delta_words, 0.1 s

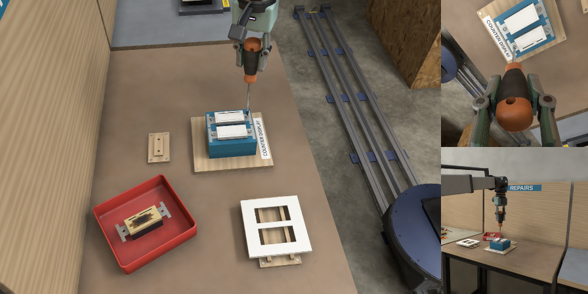R 61 473 613, 0 100 1, -94 -1 34, 32. Base. Camera 700, 0 77 63, 100 0 0

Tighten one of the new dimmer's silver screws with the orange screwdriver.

R away 1 ccw 42 close 9
